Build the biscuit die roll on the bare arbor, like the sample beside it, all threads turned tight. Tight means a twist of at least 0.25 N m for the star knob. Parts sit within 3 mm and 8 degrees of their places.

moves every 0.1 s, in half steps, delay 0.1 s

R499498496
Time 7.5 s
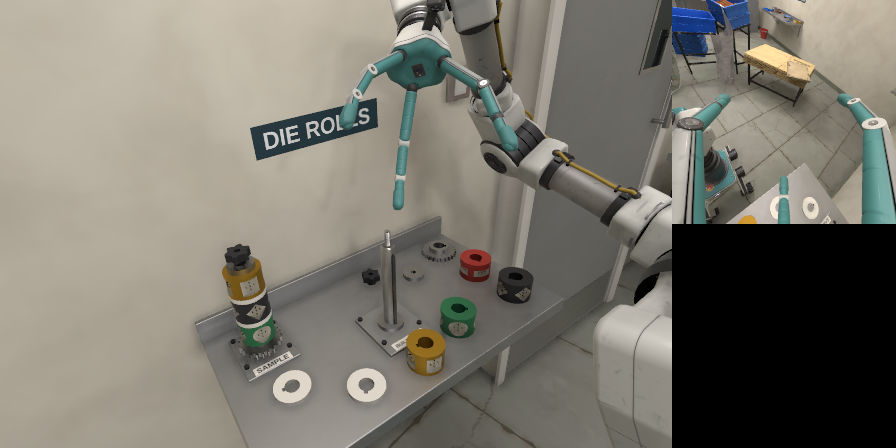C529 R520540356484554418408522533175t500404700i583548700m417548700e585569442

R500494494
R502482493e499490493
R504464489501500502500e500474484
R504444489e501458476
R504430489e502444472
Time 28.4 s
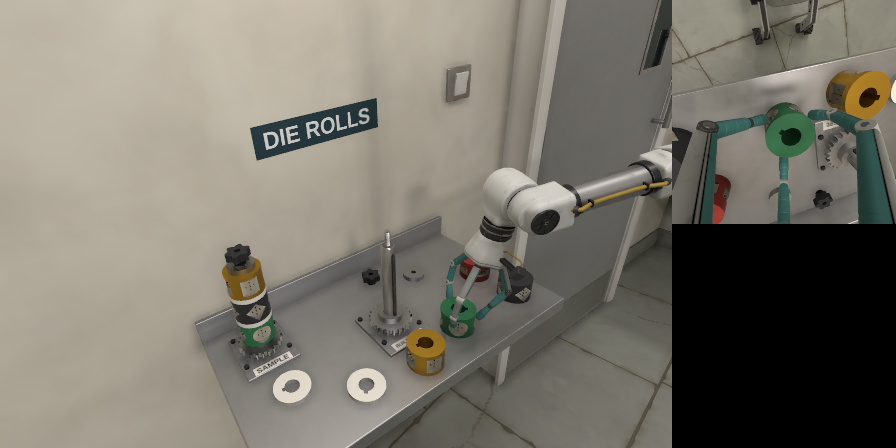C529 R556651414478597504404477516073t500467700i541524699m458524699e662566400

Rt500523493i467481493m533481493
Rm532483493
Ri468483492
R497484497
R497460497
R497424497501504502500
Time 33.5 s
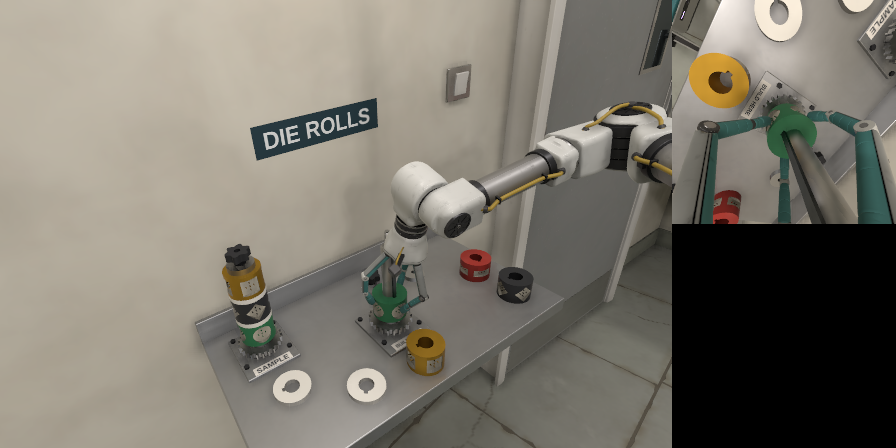C529 R519640415485597520443475578068t500471698i539524699m460524699e620559413

R499474493t500499500i501500500m499500500
R501446492500500500500t500498500i501500500m499500500
R502402493t500497500i501501499m500500499
R503368495t500497500i502502500m500501500e510438494
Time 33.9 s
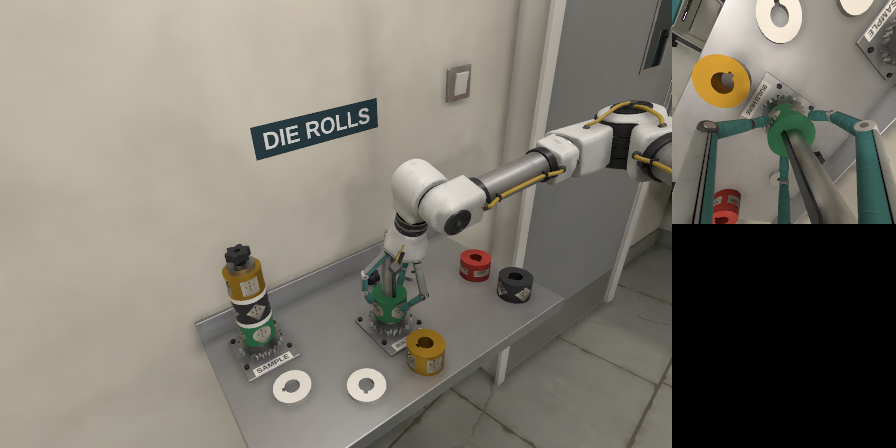C529 R519639415485597519442476578072t500470698i540525700m456525700e620558412

R502344496501502502500t500486501i508503500m494504500e515422490
R502334496501502504500t500478501i512505500m489506500
R499328493505502509500t500480501i510504500
R498332486505502512500i504502500m496502500
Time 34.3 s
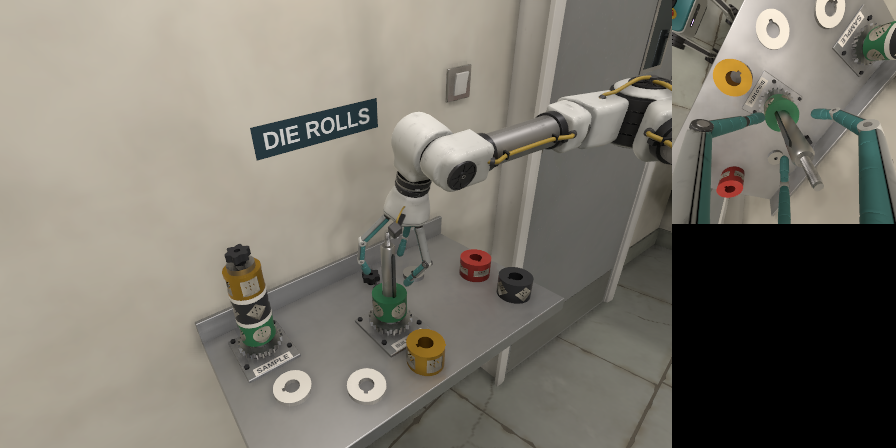C529 R519616415484597520443474578091t500456699i547528700m452529699e621547411

R491352474506500513500i499499500m501499500e513440484
R484382459505500512500i497498500m503498500e500444484
R472434440504500507500i496497500m504497500
R464486423502502506500m504498500
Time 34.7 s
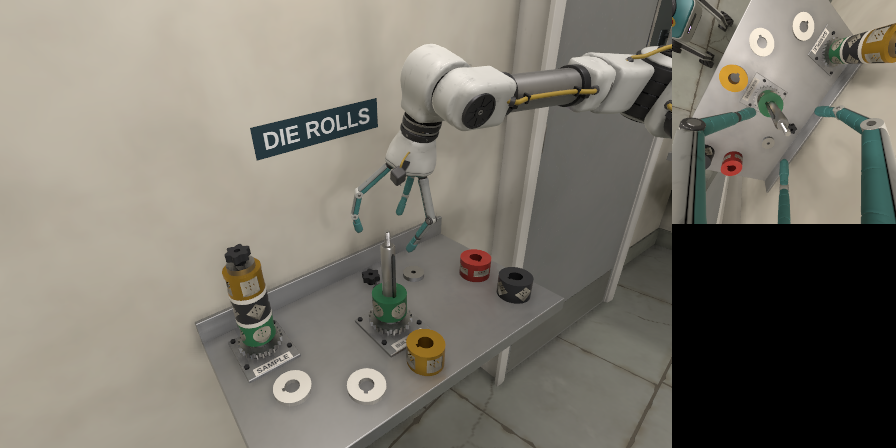C529 R518592412478595523446468578103t500445700i550530699m448530699e623537409

R454542408497502503500
R449582399493502498500m501499500
R445610398487502490500
R444624400480502483500e399540504
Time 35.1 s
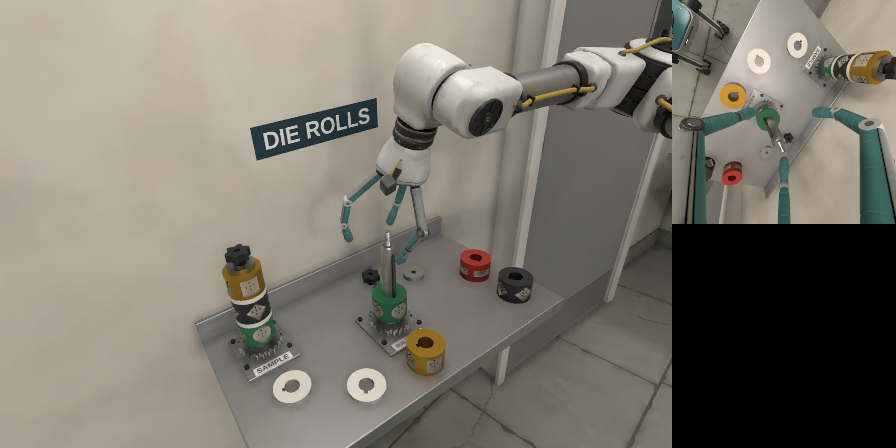C529 R511594399476594523447467578098t500445700i548528699m452528699e615535409

R446632409475504477500
R451640421473504471500
R461650436474504472500
R469656451476502475500
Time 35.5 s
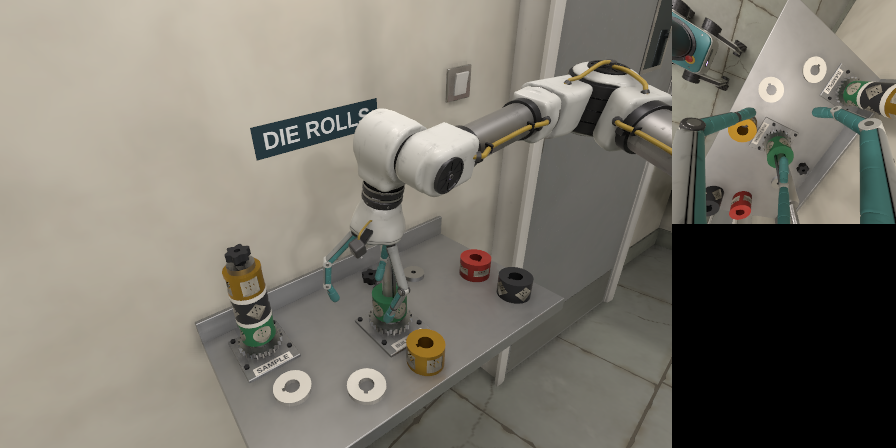C529 R503615384487598512446483582098t500445700i548528699m452528699e598542409

R480654467483502483500e445586497
R489644481489500491500e465582499
R497616490495500494500e482564500
R499584496e493548501
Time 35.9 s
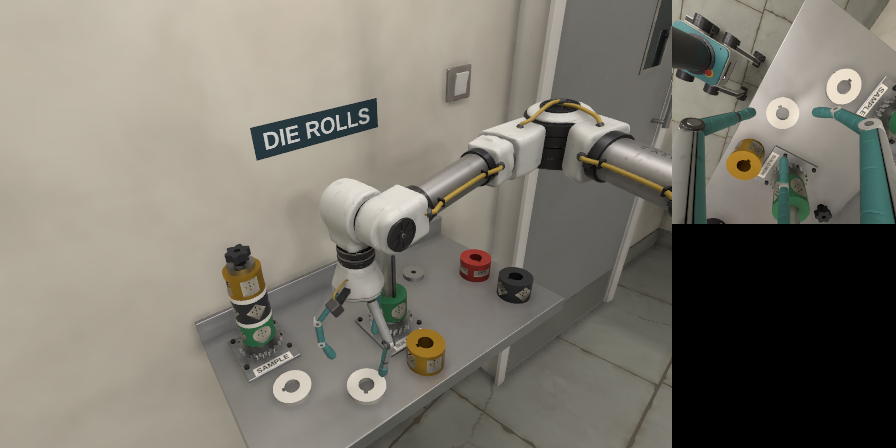C529 R500639378499600501446499584098t500445700i548528699m452528699e586555408

R500552497500500500500
R500532497
R500516497
hold
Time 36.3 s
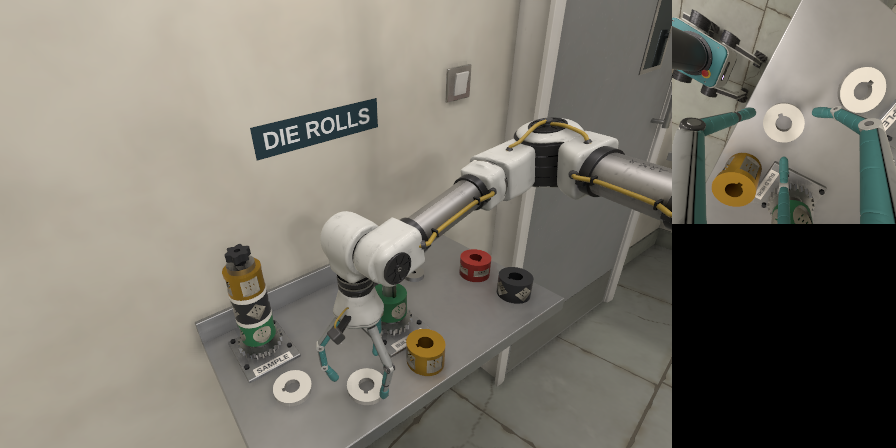C529 R500651377500600500446500584098t500445700i548528699m452528699e585561408

hold
hold
R500512500t500503500i498499500m503499500
R500524500t500505500i496498500m505498500
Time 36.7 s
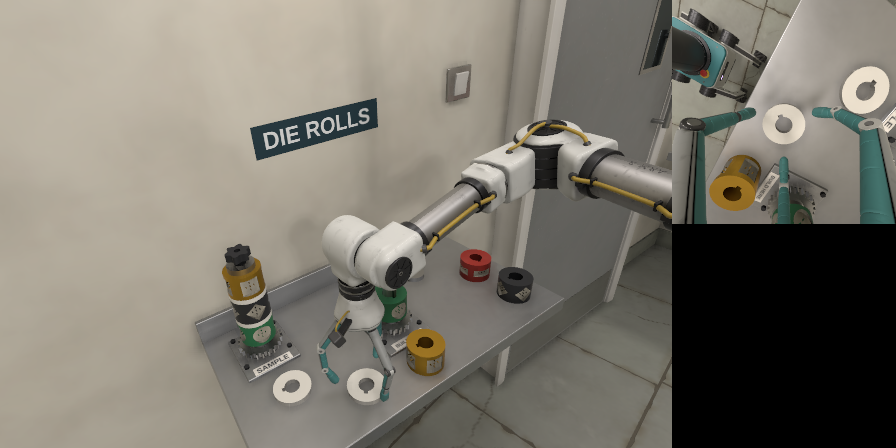C529 R500652377500600500446500584098t500445700i548528699m452528699e585562408

R500532500t500505500i496498500m505497500
R502532499t500505500i496497500m504497500
R502524499t500505500i496497500m504497500
R500516497t500505500i496497500m504497500
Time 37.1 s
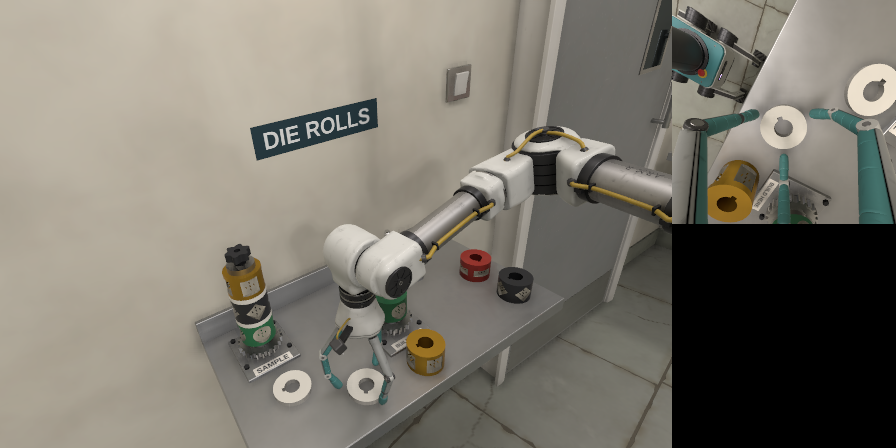C529 R500657378500600500446500584086t500451700i543525699m457525699e585565408

R500508497t500505500i496498500m504498500
Rt500505500i495498500m504498500
Rt500505500i495498500m504498500
Rt500505500i496498500m504498500
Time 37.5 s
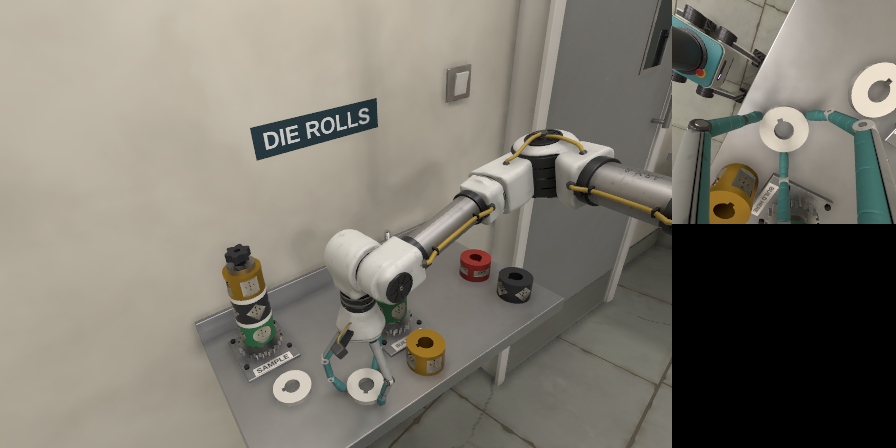C529 R500659377500600500446500584074t500457700i538522700m462522699e584566408

Rt500501500i499499500m501499500
Rt500509498i488493498m512493498
Rt500519496i476486495m524486495
Rt500525494i468482491m532481491
Rm531481492
Ri469481492
R499484498
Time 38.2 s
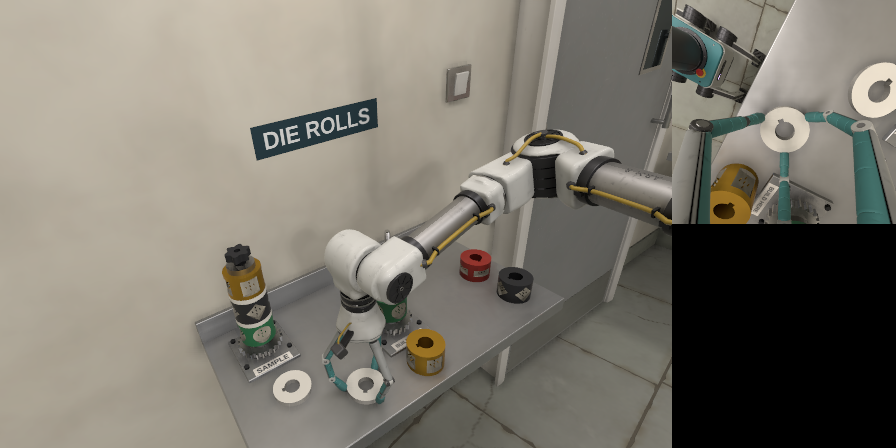C529 R500659377500600500446500584069t500461699i536522699m463522699e585566408

R499462498
R500424497501496502500e511456504
R503388497505492506500e520434504
R505356503512482514500e538420507
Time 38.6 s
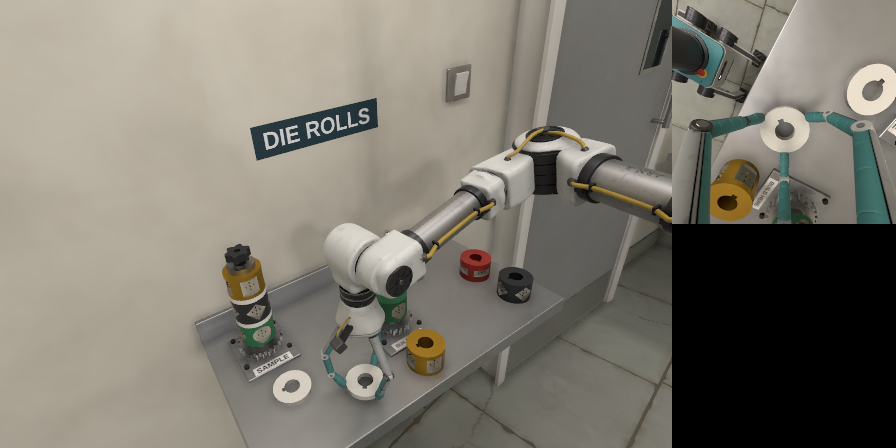C529 R500654378500600500445500584069t500461699i536522699m463522699e585564408

R512340511521470522500e560414509
R519334523526460525500e579414509
R525336536529454525500e593418508
R527340550524450516500
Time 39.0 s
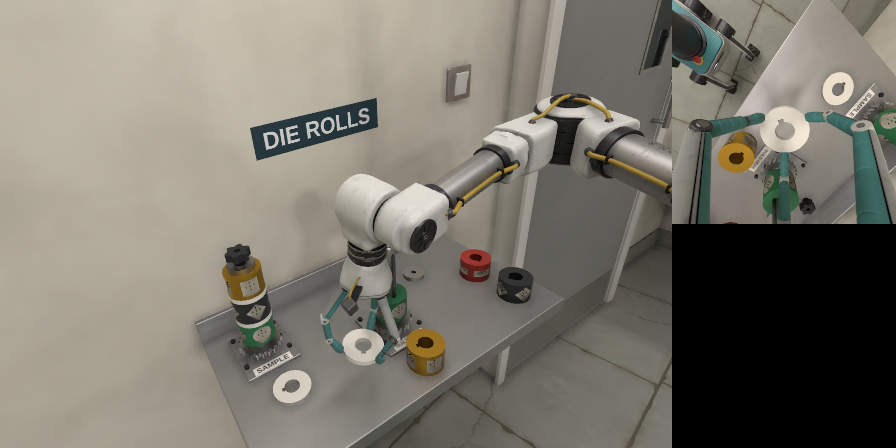C529 R501631380490599508435487575069t500461699i536522699m463522699e593550409

R529344565514448501500
R529350580503448485500
R531358595491448471500
R537382608484452466500
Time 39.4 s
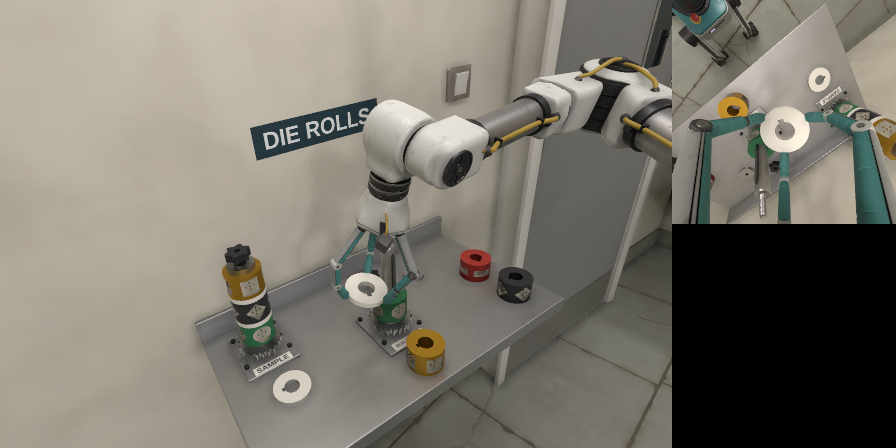C529 R505606390482597514418477553069t500461699i536522699m463522699e605539409

R543414621481458469500
R544452620484468475500e500492497
R542482608e510504502
R533502579495490491500
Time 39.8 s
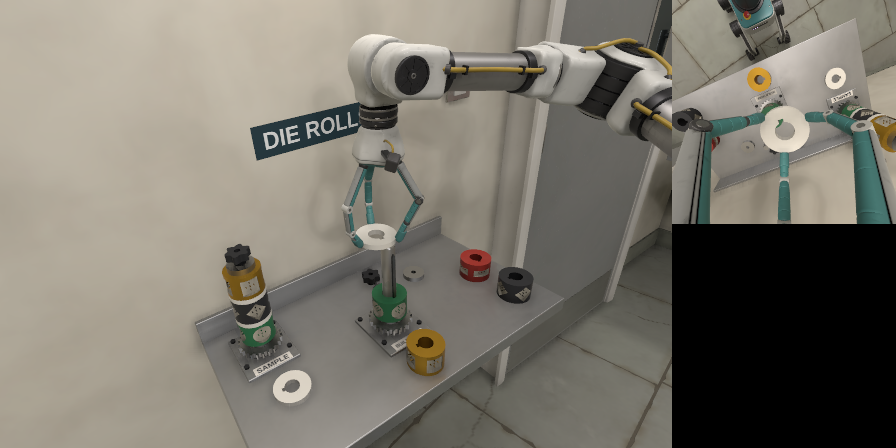C529 R512591408496600502406496533069t500461699i536522699m463522699e605534408

R520512546
R510512518502498499500
R503508503
hold
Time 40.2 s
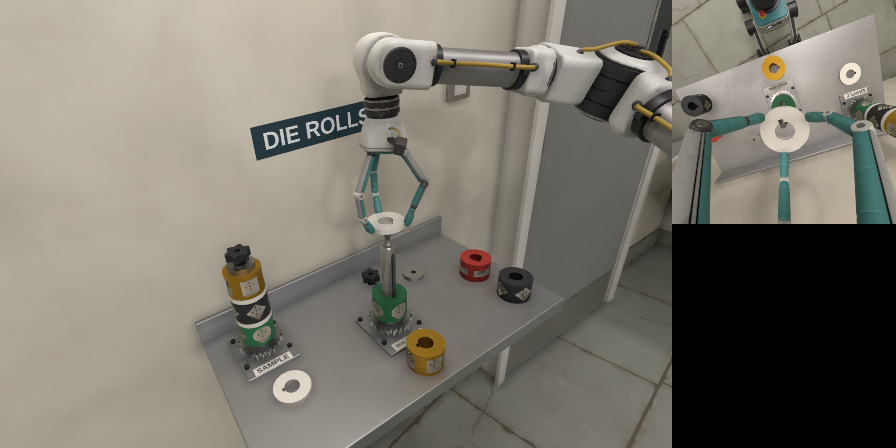C529 R517592418500600499404500529069t500461699i536522699m463522699e607536408

hold
hold
hold
R500516497
R500536497501502502500
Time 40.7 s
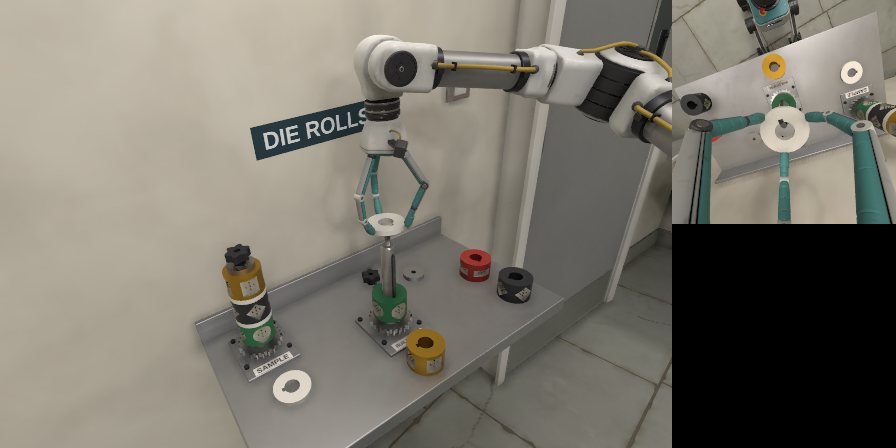C529 R517593418500600500404500529069t500461699i536522699m463522699e607536409

R502556496
R503562497
R502556496
R502550496t500522496i469482491m532482491
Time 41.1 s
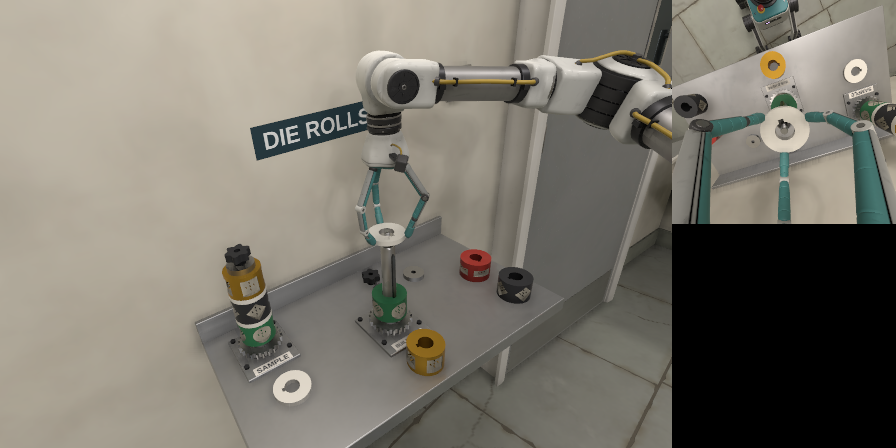C529 R517600418499600500405499530069t500461699i536522699m463522699e608540410

R499544496
R499546496
R500552497e507522505
R499562498
